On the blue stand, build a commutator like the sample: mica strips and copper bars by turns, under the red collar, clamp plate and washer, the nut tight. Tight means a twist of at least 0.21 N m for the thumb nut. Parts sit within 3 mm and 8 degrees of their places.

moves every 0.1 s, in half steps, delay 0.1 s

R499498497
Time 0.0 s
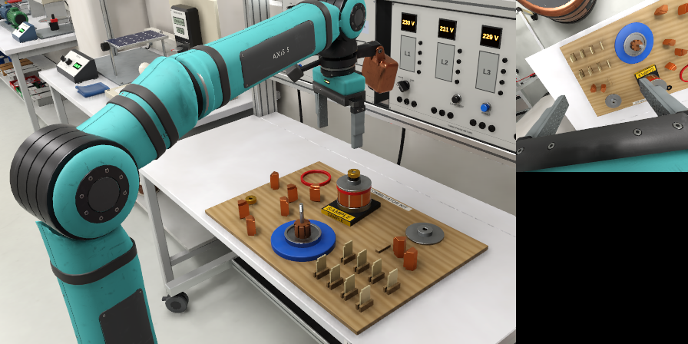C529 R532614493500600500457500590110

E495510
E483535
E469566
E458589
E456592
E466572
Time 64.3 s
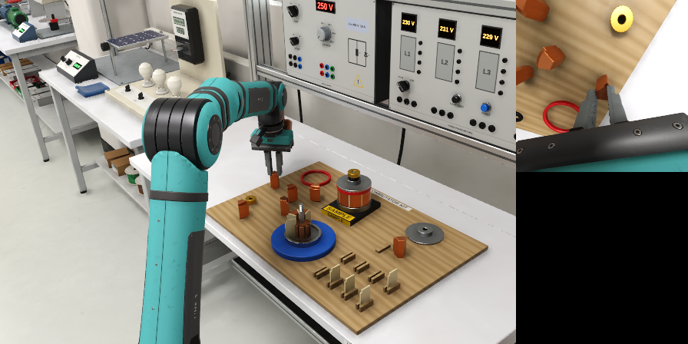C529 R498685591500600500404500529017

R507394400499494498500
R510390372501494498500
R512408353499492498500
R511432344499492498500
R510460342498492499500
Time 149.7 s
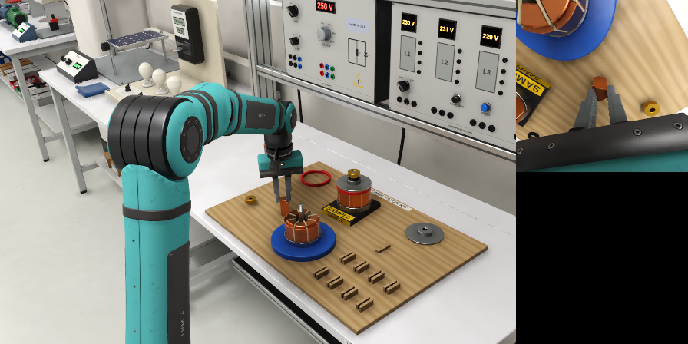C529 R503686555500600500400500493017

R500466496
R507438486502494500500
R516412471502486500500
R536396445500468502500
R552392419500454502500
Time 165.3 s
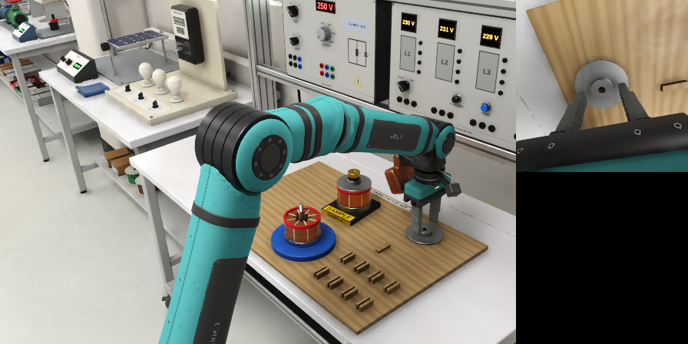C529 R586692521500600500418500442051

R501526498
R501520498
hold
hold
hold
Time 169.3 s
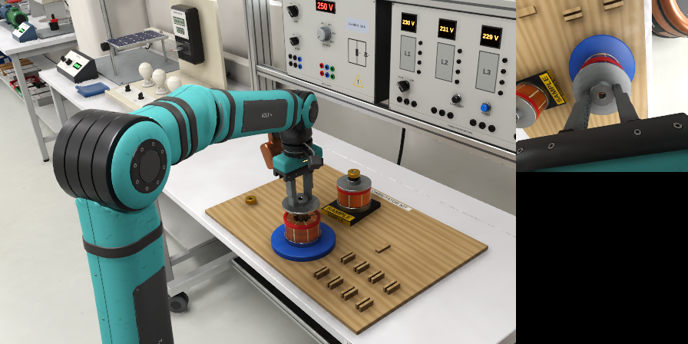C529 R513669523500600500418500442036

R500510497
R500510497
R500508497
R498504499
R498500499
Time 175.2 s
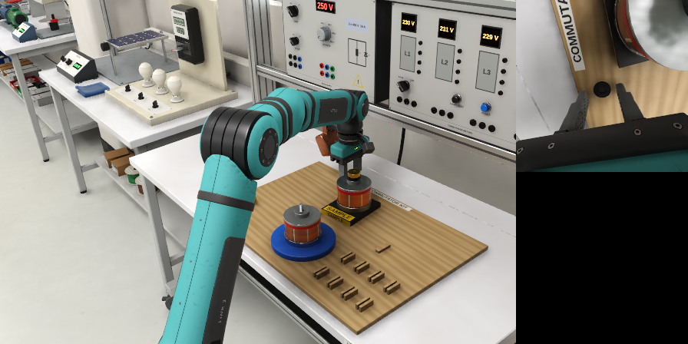C529 R551694585500600500422500437044

R498518499
R498512499
hold
hold
hold
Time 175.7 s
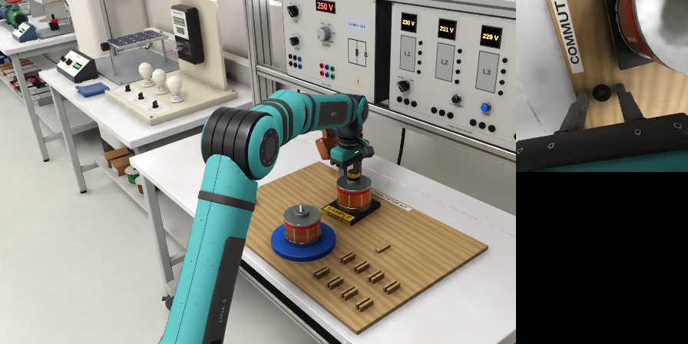C529 R551698585500600500422500437044

R500496497500500500460
R500496497500500500460
R500498497500500500464
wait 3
R498494499
R498484499
R498466499
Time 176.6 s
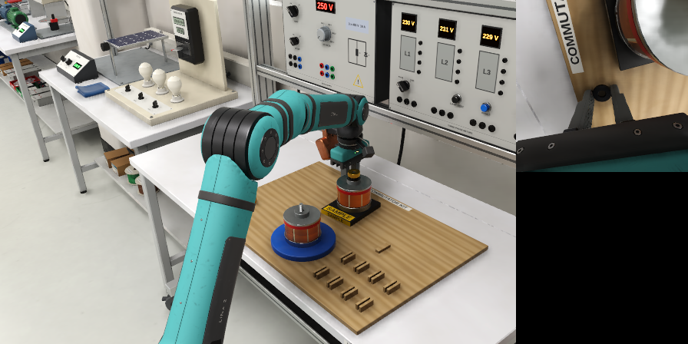C529 R551698585500600500422500437027

R500438497
R498414493
R489396478
R476390460
R456396428
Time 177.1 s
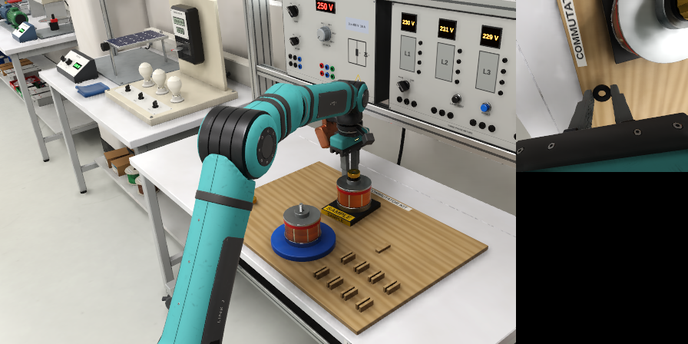C529 R551686585500600500422500437027

R439406401
R426432381
R420456370
R418480366
R416492365
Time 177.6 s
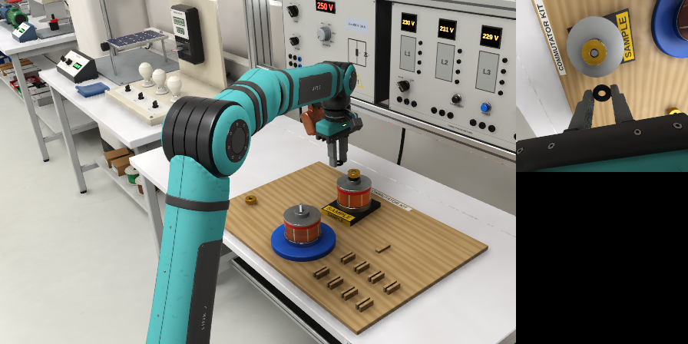C529 R539669566501600501422501437027

R418496364
R416498365
R419496368
R425496377
R438496398
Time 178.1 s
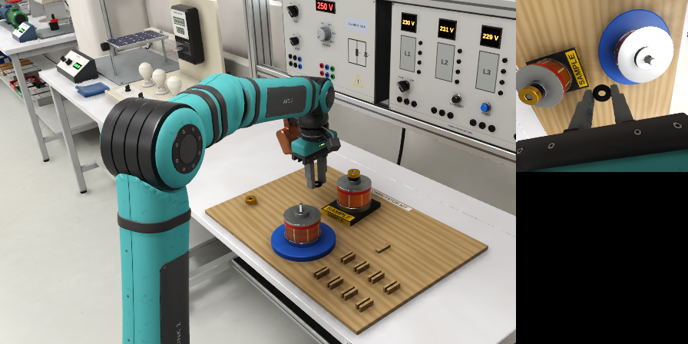C529 R522668538501600501422501437027

R454498424
R473498455
hold
hold
R498498496
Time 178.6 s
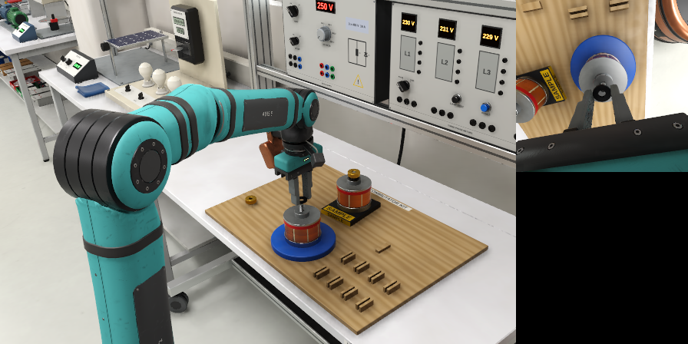C529 R513668523500600500422500437027

hold
hold
R498500499
R498504499
R497508497
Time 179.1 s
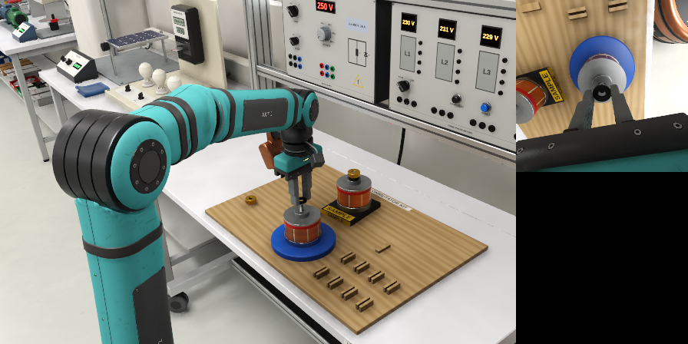C529 R513668523500600500422500437027

R498510496
R498512496
R500512497
R498512499
R498514499
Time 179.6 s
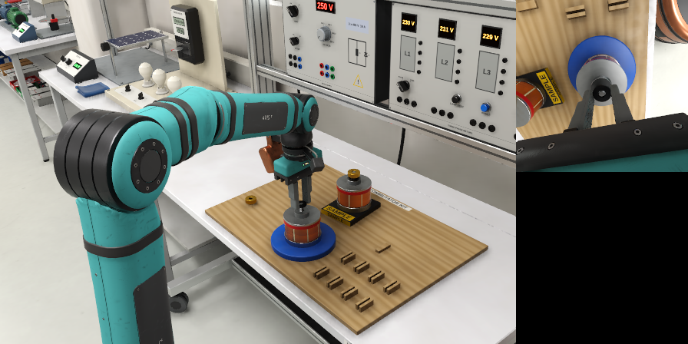C529 R513671523500600500422500437027

R498512499
R500512497
R500510497
R500506497
hold
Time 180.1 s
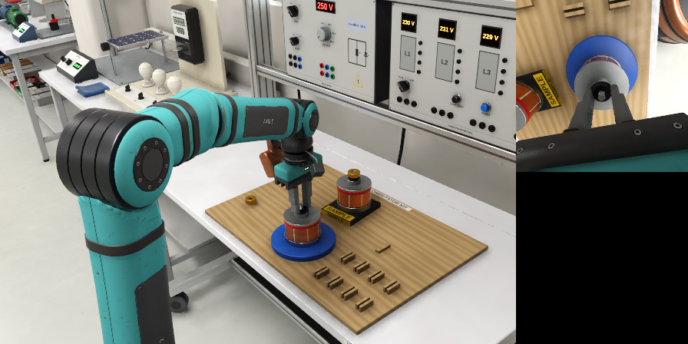C529 R513674523500600500422500437027

R498500499500502500510
R500498497500502500508
hold
hold
hold
R498498499
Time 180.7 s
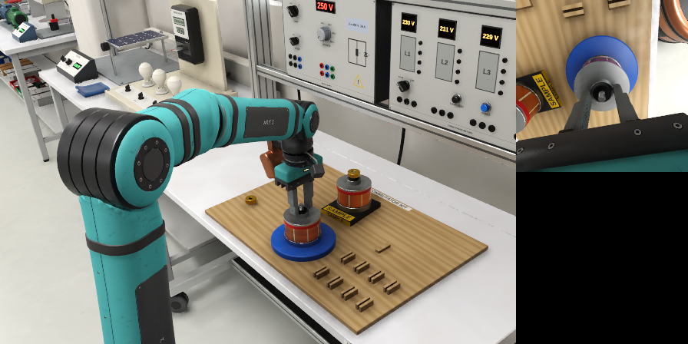C529 R513675523500600500422500438035

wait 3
R498484499502498501500
R496472502502496501500
R488466516500488500500
R474476535500476500500
R455500567500456500500
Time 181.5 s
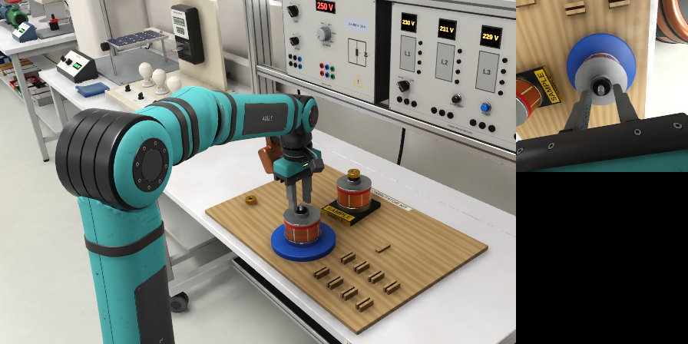C529 R512671524500600500424500435035

R439524593500438500500
R424542611500424500500
R418548624500416500511
R413550627501414502500
R413548629501412502500
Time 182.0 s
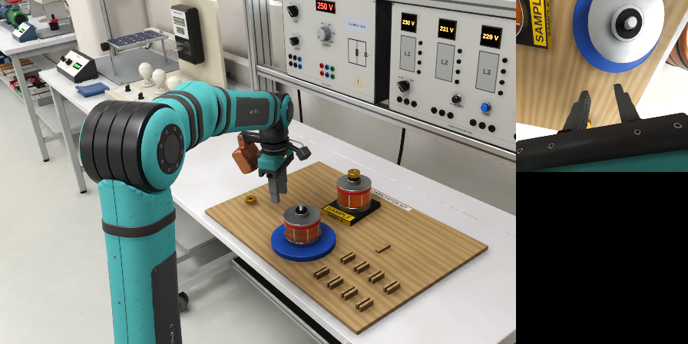C529 R498677545500600499462500407046

R416550625501416502500
R422548618502422502500
R437548595502436500500
R453544570502452500500
R473532539502472500500
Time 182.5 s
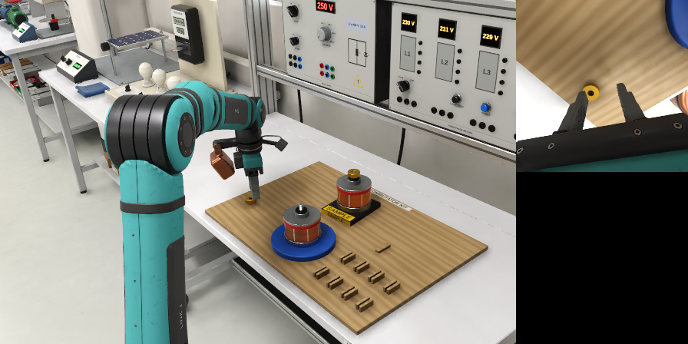C529 R483688569500600499517499401046

R486518518
R495506505502496500500
hold
hold
hold
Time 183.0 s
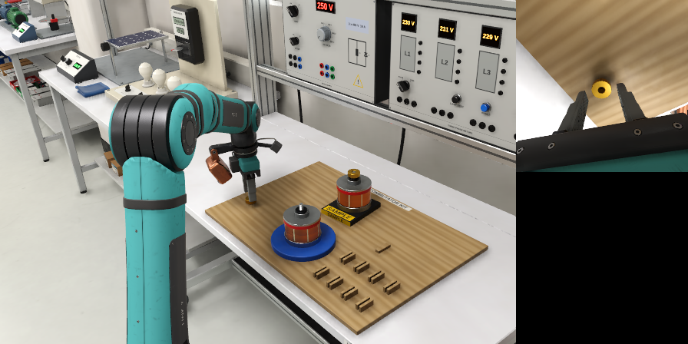C529 R480692573500600500526500403046

hold
R501510498
R501520498
R501528498
R499524498
R499514498
R499506498
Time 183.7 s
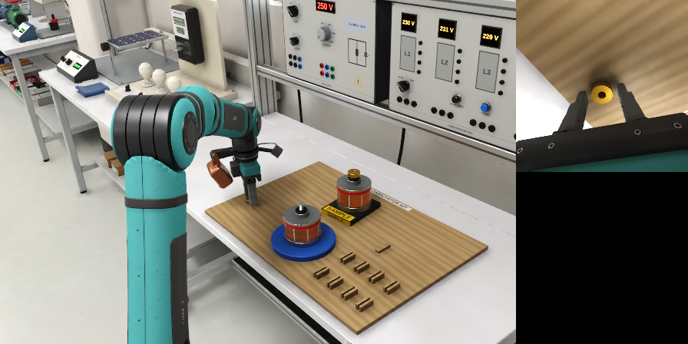C529 R480696573500600500526500403046

hold
R499498498500500500460
R499496498500500500460
R499496498500500500461
hold
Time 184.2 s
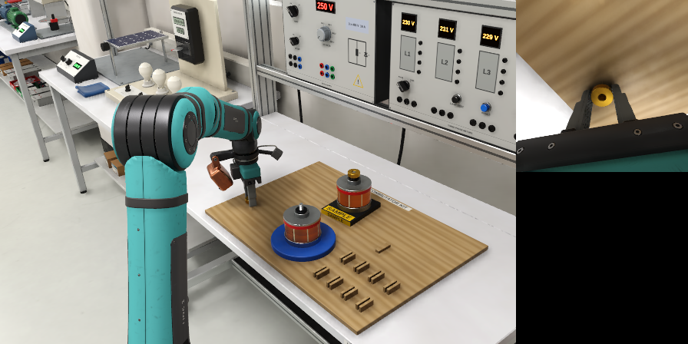C529 R480697573500600500526500403031

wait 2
R501494498
R501484496
R505466489500498500500
R518438470500492500500
R533414447500484500500
R552396417500474500500
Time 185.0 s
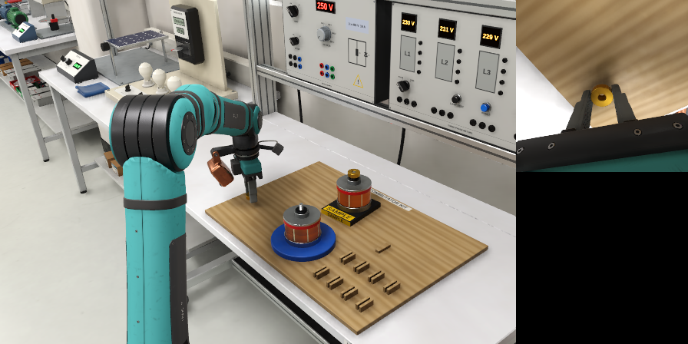C529 R482691571500600500528500404031

R568390393500466500500
R579390375500462500500
R584394368500460500500
R586412366498460499500
R584434368498460499500
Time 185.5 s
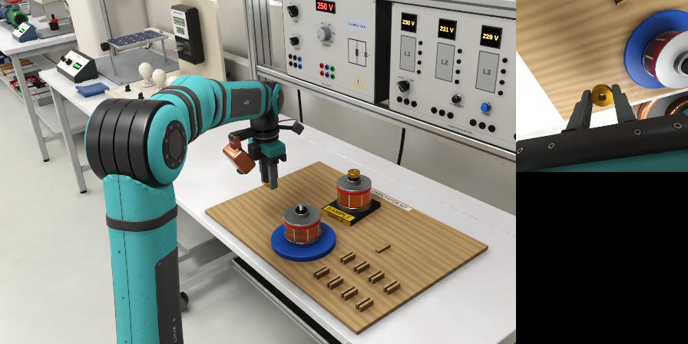C529 R496670548499600501551501414031

R580462376498462499500
R572480389500466497500
R554492413500474497500
R537498440499482499500
R520498467499490499500
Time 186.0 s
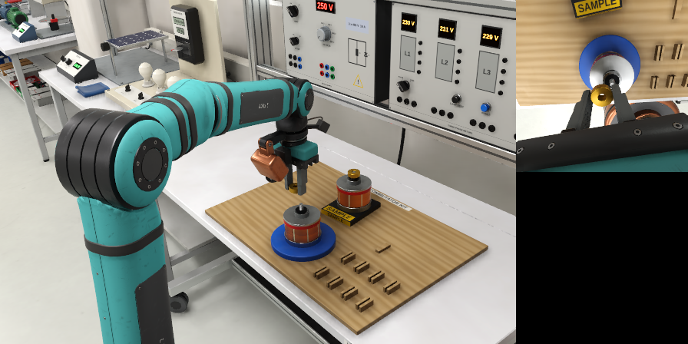C529 R511663526499600500570501429031

R509504486
R501514496
R500524497
R500524497
hold
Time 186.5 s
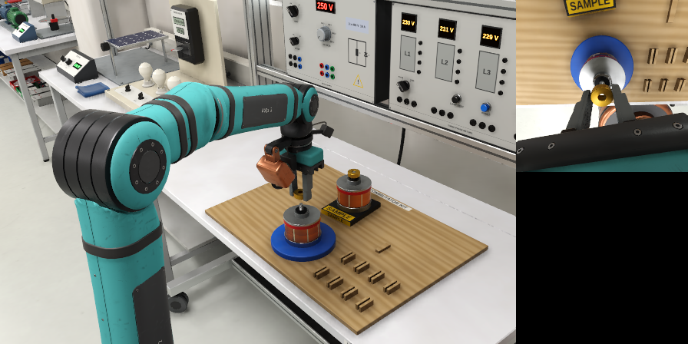C529 R513666523500600500572500431031

hold
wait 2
R499500499
R499504499
R499510499
R497512497501500501500
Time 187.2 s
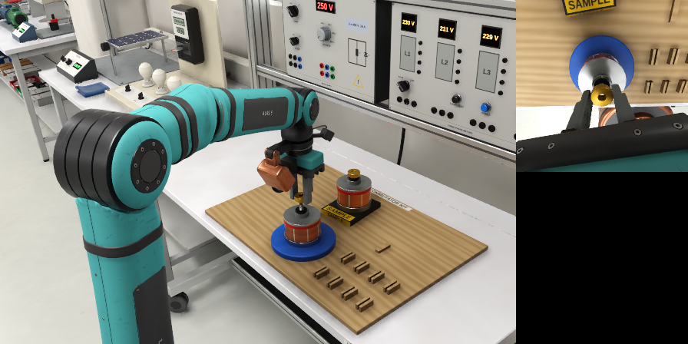C529 R513668523500600500572500431031

R497512497
R499512496
R500510497
R500510497
hold
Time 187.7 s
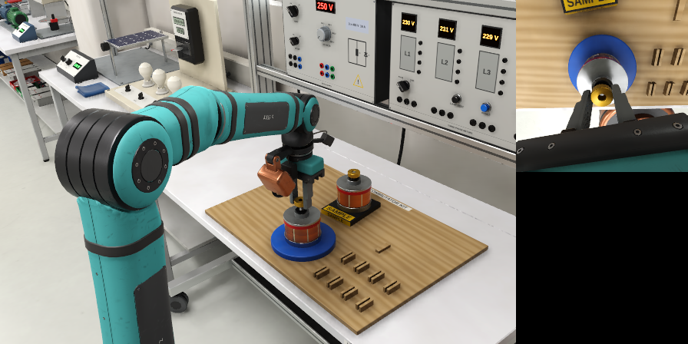C529 R513671523499600500572501431031

R499502499
hold
hold
R499500499500512500500
R499500499500530500500
R499500499500562500500
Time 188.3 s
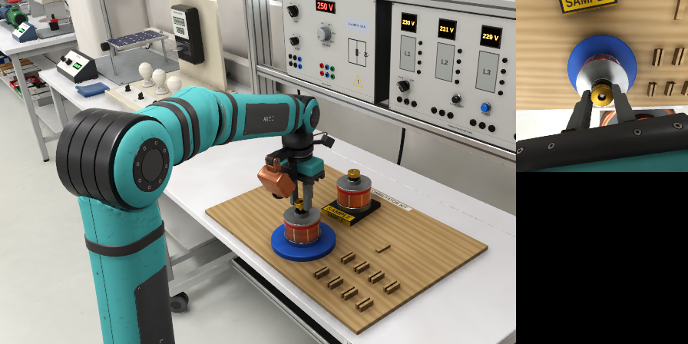C529 R513672523499600500570500429031

R499500499500590500500
R498500499500616500500
R499500497500632500500
R499500497500640500500
R500500498500642500500
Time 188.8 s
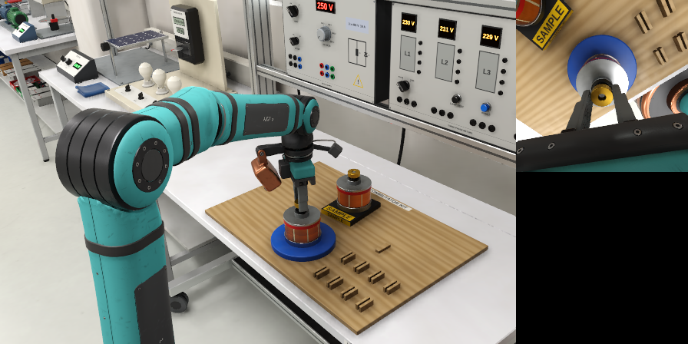C529 R513672523499600500507500400031

R500500498500642500500
R500500498500642500500
R499500498500642500500
R499500498500642500500
R500500497500642500500
